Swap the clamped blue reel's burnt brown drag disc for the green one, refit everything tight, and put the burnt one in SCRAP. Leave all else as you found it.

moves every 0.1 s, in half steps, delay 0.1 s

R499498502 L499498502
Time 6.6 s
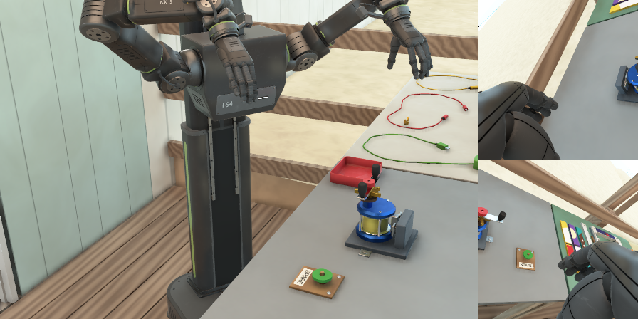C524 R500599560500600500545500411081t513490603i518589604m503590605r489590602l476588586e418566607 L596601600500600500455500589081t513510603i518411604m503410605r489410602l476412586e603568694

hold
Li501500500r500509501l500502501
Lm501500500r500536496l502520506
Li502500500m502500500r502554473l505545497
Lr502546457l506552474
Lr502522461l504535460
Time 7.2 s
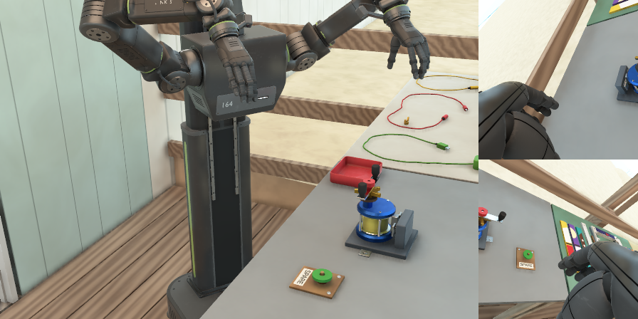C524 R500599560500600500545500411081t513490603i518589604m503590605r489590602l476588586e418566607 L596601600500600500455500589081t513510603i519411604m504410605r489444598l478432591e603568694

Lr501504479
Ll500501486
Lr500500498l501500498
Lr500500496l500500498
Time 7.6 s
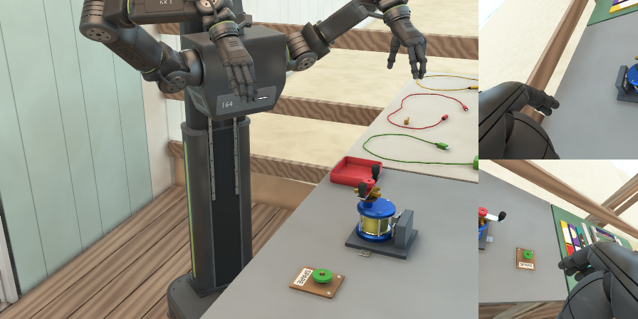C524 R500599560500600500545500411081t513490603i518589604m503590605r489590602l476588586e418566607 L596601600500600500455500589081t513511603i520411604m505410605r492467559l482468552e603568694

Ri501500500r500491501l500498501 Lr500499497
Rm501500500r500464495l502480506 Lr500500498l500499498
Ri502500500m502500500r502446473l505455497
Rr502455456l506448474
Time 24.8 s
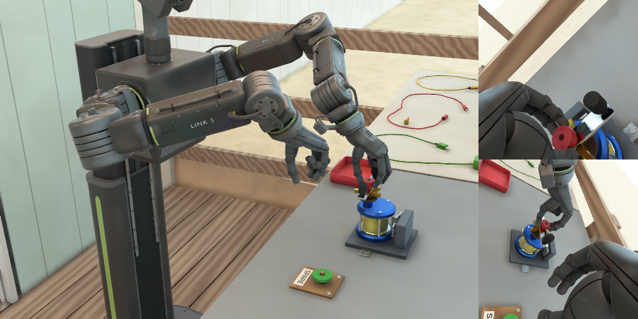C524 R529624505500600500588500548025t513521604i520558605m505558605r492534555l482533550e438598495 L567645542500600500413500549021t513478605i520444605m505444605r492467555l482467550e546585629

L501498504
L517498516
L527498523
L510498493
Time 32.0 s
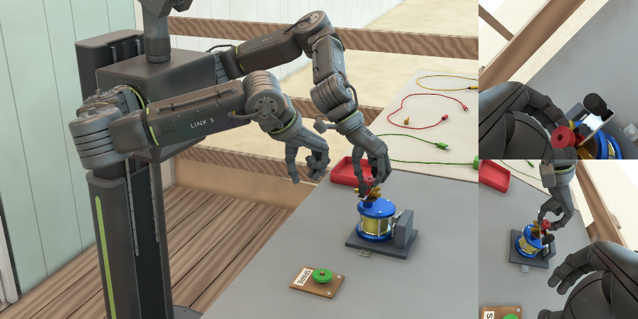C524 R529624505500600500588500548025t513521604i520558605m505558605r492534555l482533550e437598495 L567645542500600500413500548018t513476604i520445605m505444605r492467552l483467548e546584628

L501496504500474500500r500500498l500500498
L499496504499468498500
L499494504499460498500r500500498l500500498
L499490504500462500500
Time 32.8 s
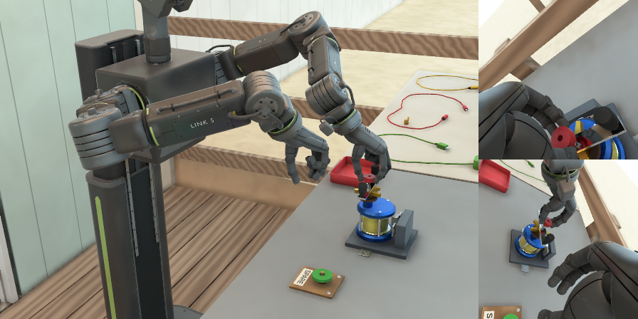C524 R529624505500600500588500548025t513521604i520558605m505558605r492534555l482533550e438598495 L567642542500600500402500521018t513476604i520446605m505445605r492466548l482467544e543583622

L499474502
L499486502r499499499l500499499
hold
hold
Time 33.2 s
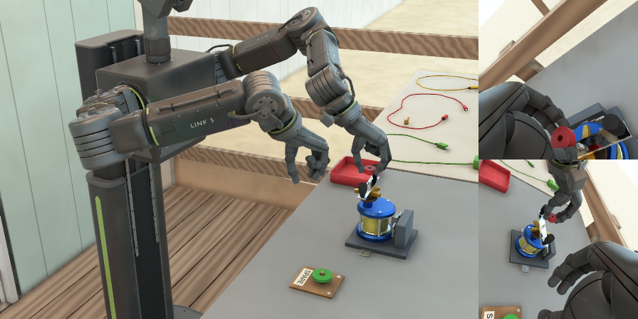C524 R529624505500600500588500548025t513521604i520558605m505558605r492534555l482533550e438598495 L567638542500600500402500521018t513476604i520446605m505445605r492465548l482466543e541581623

hold
R518502518500496500500 L502480522e501484516
R536506533500492500500 L506462544e498462538
R563510553500486500500 L511450574500502500500e496440566
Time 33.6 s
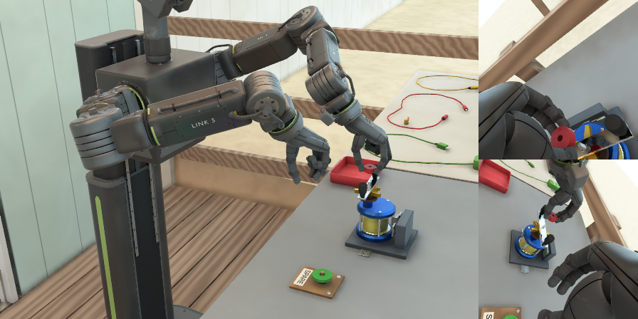C524 R530624506500600500587500549025t513521604i520558605m505558605r492534555l482533550e438598495 L567637543500600500402500521018t513476604i520446605m505445605r491465547l482465543e541580623

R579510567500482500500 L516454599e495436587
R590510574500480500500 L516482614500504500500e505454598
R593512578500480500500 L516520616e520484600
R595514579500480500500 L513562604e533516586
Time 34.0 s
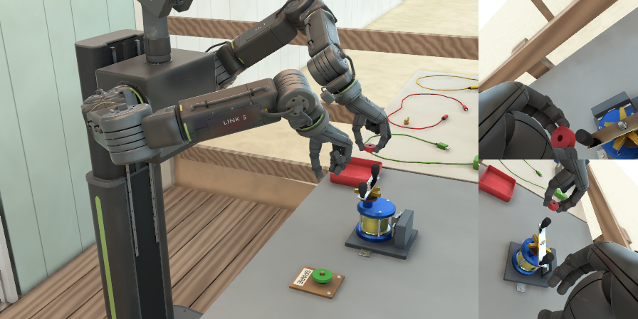C524 R542626515500600500582500557025t513521604i520558605m505558605r492534555l482533550e450597499 L569631557501600500403501523018t513476604i520446605m505445605r491465547l482465543e541570636

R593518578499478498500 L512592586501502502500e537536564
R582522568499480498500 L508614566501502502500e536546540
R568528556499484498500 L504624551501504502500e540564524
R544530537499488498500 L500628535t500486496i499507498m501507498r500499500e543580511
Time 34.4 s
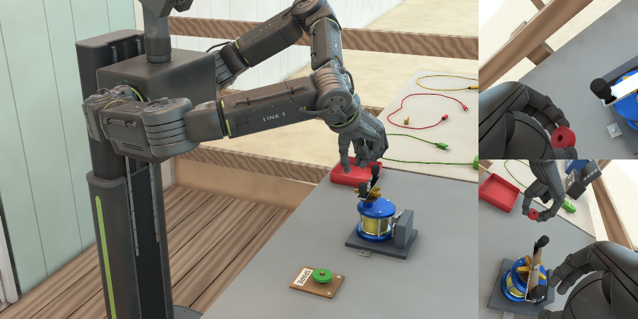C524 R557629527499600500575500566025t513521604i520558605m505558605r492534555l482533550e467598507 L572646571500600500403500524018t513476604i520446605m505445605r491465547l482465543e546574648

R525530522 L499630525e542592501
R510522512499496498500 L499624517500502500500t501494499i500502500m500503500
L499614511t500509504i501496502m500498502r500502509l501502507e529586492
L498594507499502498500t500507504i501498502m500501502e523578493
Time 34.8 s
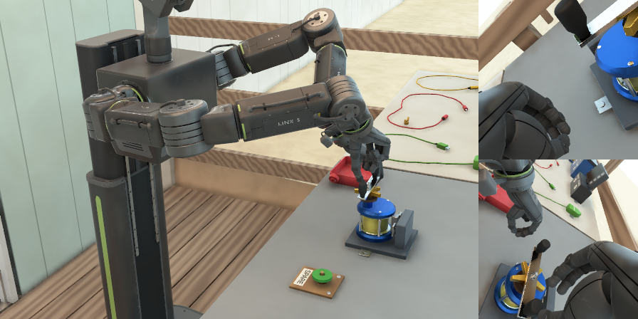C524 R562634531500600500572500569025t513521604i520558605m505558605r492534555l482533550e473601512 L572666575499600500403499525000t513462601i519452603m505452603r491464547l482465543e552586649

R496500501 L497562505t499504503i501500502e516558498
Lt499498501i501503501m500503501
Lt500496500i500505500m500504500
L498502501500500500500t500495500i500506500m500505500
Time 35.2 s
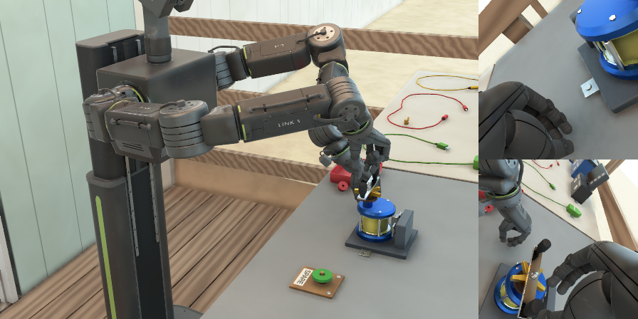C524 R562634531500600500572500569025t513521604i520558605m505558605r492534555l482533550e473601512 L572676575500600500403500526002t512467604i520451606m505453605r491466556l482467550e555596649

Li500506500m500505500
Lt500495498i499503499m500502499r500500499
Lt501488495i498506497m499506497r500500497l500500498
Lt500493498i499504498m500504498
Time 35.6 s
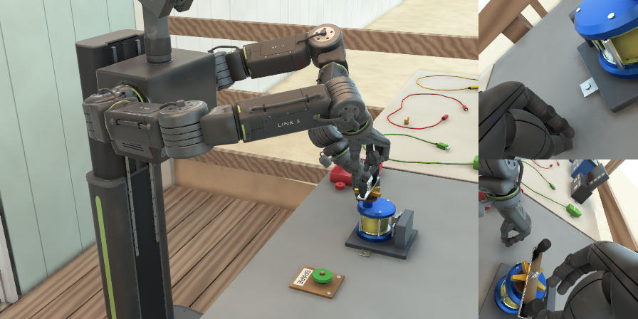C524 R562634531500600500572500569025t513521604i520558605m505558605r492534555l482533550e473601512 L572676575500600500403500526000t513464604i520457606m505457605r491466555l482467550e555596649

Lt501494499i500502499m500503499
R496508501 L498492501t501498500i501498500m500499500
R496522501 L498484501t501507500i502489501m500491500r500500501l500500501
R496536501500498500500 L498472501t501516500i501482501m501483500r500500502
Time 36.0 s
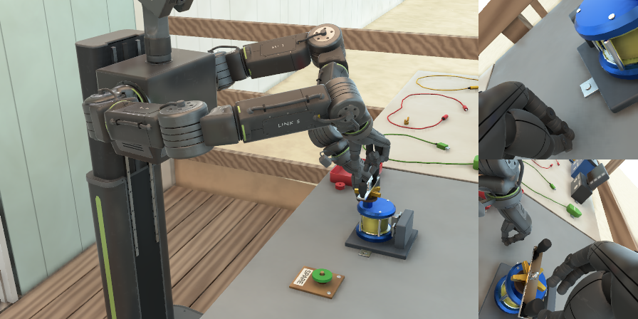C524 R562635531500600500572500569025t513521604i520558605m505558605r492534555l482533550e473601512 L572676575500600500403500526000t512465605i520459605m505457605r491466553l482467548e555596649

R498542501 L498462501t500518500i501482500m500483500
R499538502 L499462502i499487499l500500501
R499530502 L499466502r500500501
Rt500504500i500496500m500496500 Ll500500501
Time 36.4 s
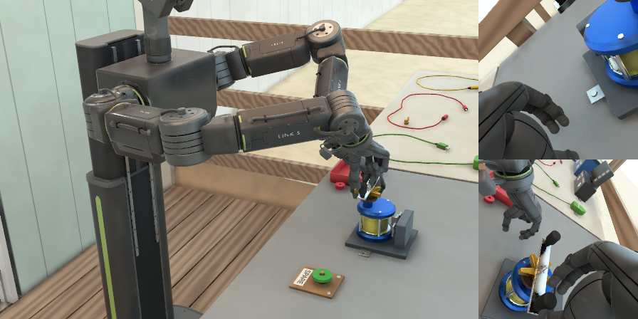C524 R562641531500600500572500570025t513521604i520558605m505558605r492534555l482533550e473604511 L572671575500600500403500526029t512481605i520440606m505439605r491466555l482467549e555594650

R498508501 L496488501
Ri500496500m500496500
Rt500503500i500496500m500496500
Rt500503500i500496500m500496500 L498498501
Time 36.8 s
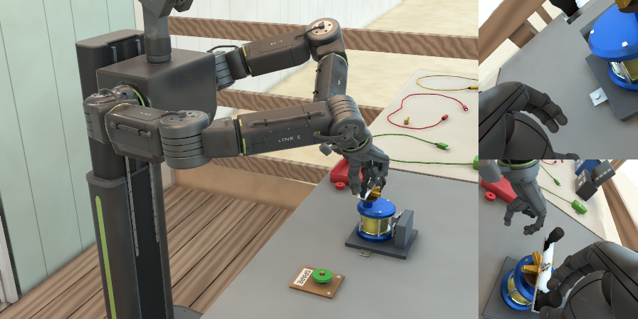C524 R562643531500600500572500570017t513524604i520554605m505554605r492534555l482533550e473606511 L572669576500600500403500526031t512483605i520439605m505438605r491466556l482467550e555593651

Rt500503500i500496500m500496500
Rt500499500i500495500m500496500
Rt500501500i500499500m500499500
R496494501t500507498i499498499m500498499l500500499
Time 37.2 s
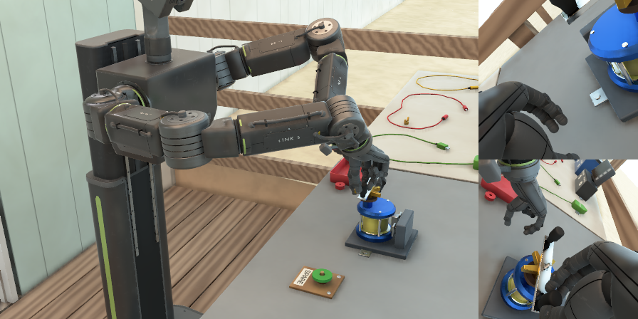C524 R562643531500600500572500570013t513524605i520550606m505550605r492534555l482533550e473606511 L572669575500600500403500526032t512483605i520439605m505438605r491466556l482467550e555593651

R496488501t501513496i499497498m500497498r500500497l501500498
R496478501t501515496i499495498m500495498
R497470503t501512496i499494498m500494497l501500498
R496462501i499492498r500500498l501500498
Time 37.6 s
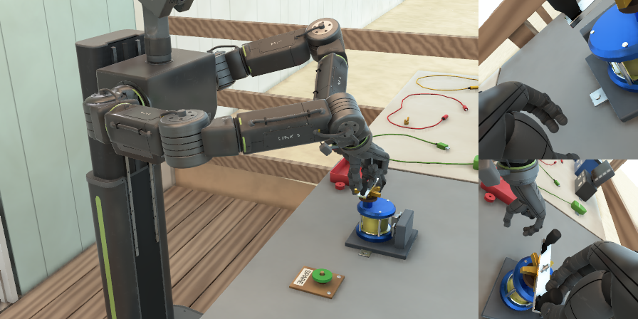C524 R562641531500600500572500570011t513528604i520551605m505551605r492534553l482533549e473605511 L572669575500600500403500526032t512483605i520439605m505438605r491466556l482467550e555593651

R496458501t501510497m499493497r500500498
R498466501r500500498l500500498
R498478501
Rt501511497r500500498l500500498
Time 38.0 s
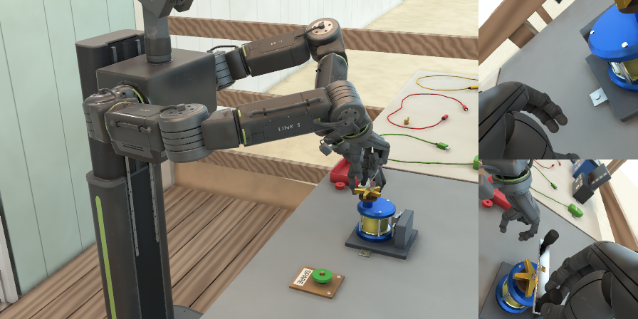C524 R562635531500600500572500570010t513527604i520550606m505550605r492534551l482533546e473603511 L572669575500600500403500526032t512483605i520439605m505438605r491466556l482467550e555593651

hold
hold
Rr500501498l500501498
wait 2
R496498499 L498498499
hold
